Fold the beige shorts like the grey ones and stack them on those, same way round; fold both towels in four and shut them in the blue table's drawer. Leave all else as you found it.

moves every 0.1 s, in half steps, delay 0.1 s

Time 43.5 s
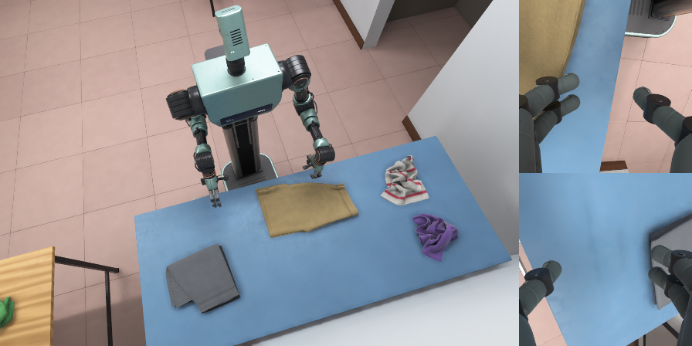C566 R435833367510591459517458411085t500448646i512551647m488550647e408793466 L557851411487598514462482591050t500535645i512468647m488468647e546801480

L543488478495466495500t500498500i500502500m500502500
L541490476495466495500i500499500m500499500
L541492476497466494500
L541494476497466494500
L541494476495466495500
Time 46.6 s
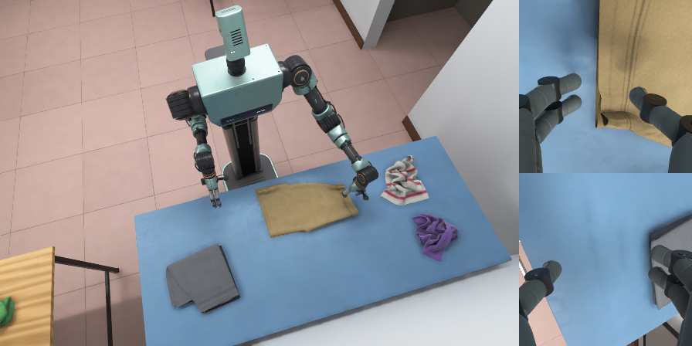C566 R435833367510591459517458411085t500448646i512551647m488550647e408793466 L607861379493600498406493468046t500532645i512469646m488469646e570791449

L496522503
L498526500
L498528500
L498528500
L498524502
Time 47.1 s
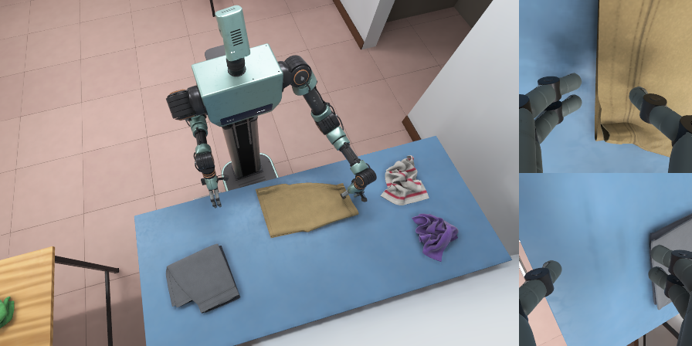C566 R435833367510591459517458411085t500448646i512551647m488550647e408793466 L606868379493600498406493468046t500532645i512469646m488469646e568792446

L498518502
L498514502
L498508500
hold
hold
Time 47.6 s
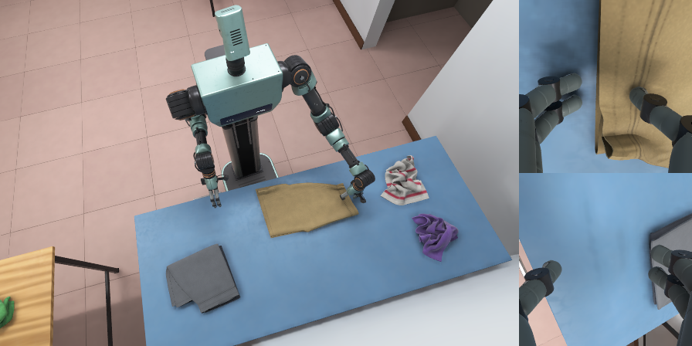C566 R435833367510591459517458411085t500448646i512551647m488550647e408793466 L606871379494600497406493468046t500532645i512470646m488469646e568792444

Li500499501m500500501
Lt500497501i500503501m500503501
L496506501t500496501i500504501m500504501
L492506501t500495500i500505500m500505500
L492508499t500494500i500505500m500505500
L492508501t500494500i500506500m500505500
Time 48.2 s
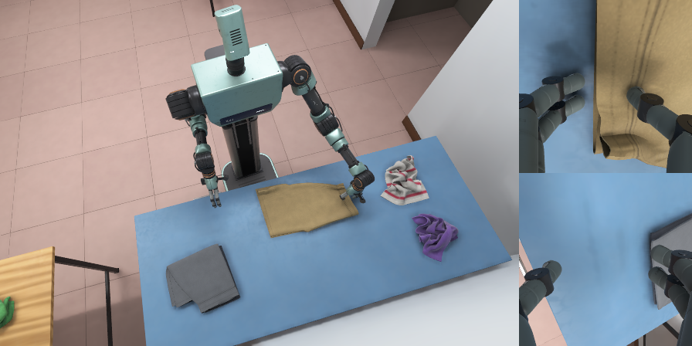C566 R435833367510591459517458411085t500448646i512551647m488550647e408793466 L606871379494600497405493468037t500528646i512474647m488473647e567792444

L492506501t500495500i500505500m500505500
L492506501t500495500i500505500m500505500
L494508501t500495500i500505500m500505500
L494506503t500496500i500505500m500505500
L494506503t500496500i500505500m500505500
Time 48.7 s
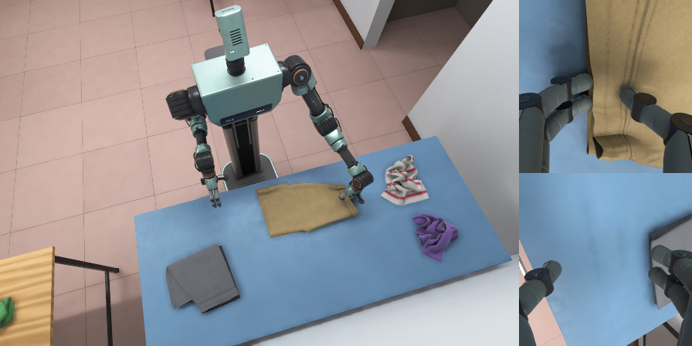C566 R434833367510591459517458411085t500448646i512551647m488550647e408793466 L604871378493600497406492468024t500521645i512481647m488480647e567792444

L494508501t500496500i500506500m500505500
L494506501i500506500m500506500
L494506501t500501501i500506500m500506500
L492508501i500507499m500506499
L492508501i500508499m500507499
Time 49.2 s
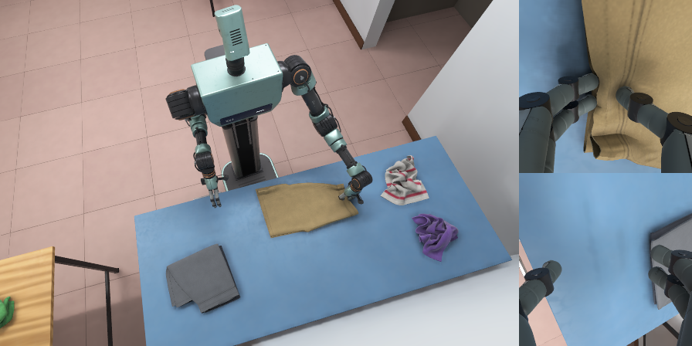C566 R435833367510591459517458411085t500448646i512551647m488550647e408793466 L603871378493600497406493468017t500519645i512486648m488485648e566793444

L490508501i500508499m500507499
L488508502i500507499m500507499
L488508502i500508499m500507499
L488508502i500508499m500508499
Li500503499m500508499
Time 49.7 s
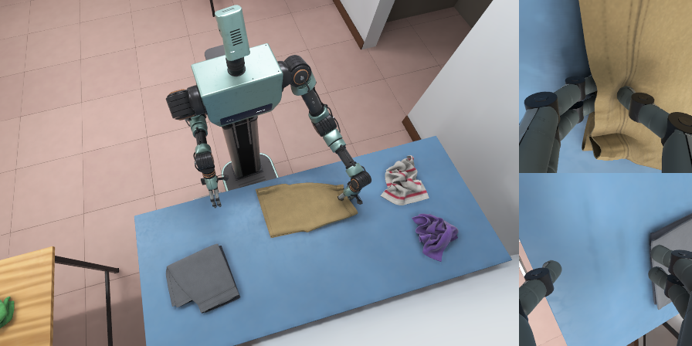C566 R435833367510591459517458411085t500448646i512551647m488550647e408793466 L602871377494600497406493468013t500520645i512491648m488489648e566793445

Lm500509498
Lt500495498i500509496m500508496
Lt500484494i500517493m500515493
Lt500474488i500524488m500522488
Lt500475488i500523487m500521488
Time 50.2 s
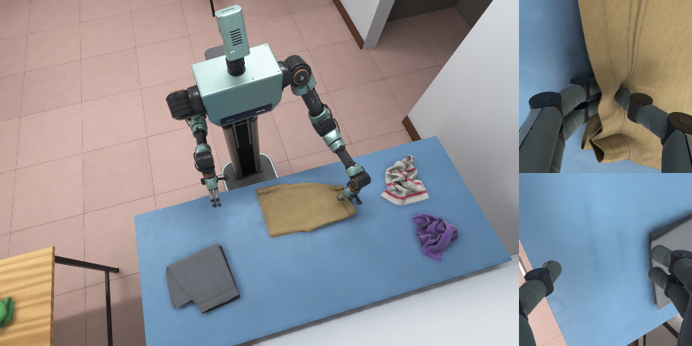C566 R435833367510591459517458411085t500448646i512551647m488550647e408793466 L601871377493600497406493468002t500516643i512497646m488495646e565793445

R500498500 Li500521488
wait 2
L496498503
L494488503502498498500
L492476501
L488466500501500496500
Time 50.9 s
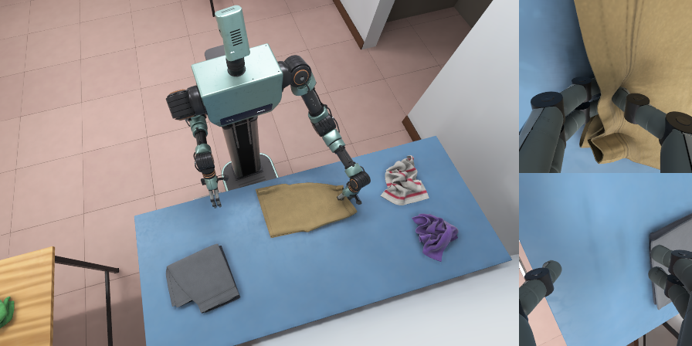C566 R435833366510591459517458411085t500448646i512551647m488550647e408793466 L601870377494600498406493467001t500514643i512497646m488496646e565794445

L486458498
L481458497501500496500
L479456495501500494500
L477460493503500493500
L475462494503500493500
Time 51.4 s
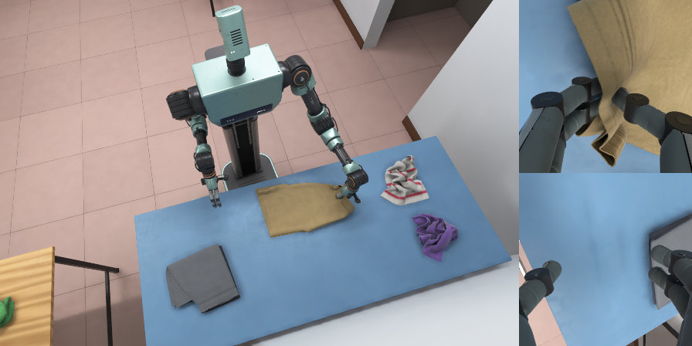C566 R435832367510591459517458411085t500448646i512551647m488550647e408793466 L597860376499600499405498467000t500514643i512497646m488496646e562796448

L473462492503500493500
L469462492503500493500
L469462492503500493500
L469464492501500494500
L469464492501500494500
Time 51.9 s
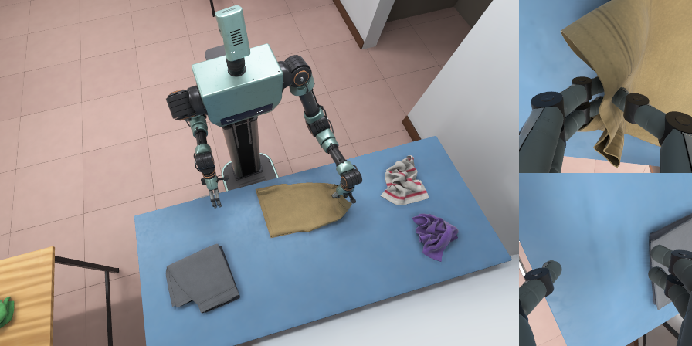C566 R435833367510591459517458411085t500448646i512551647m488550647e408793466 L590851374504600502406505467000t500514643i512497646m488496646e557798446

L469466492503500493500
L468466490503500492500
L470468490503500492500
L471470492503500493500
L475476494501500496500
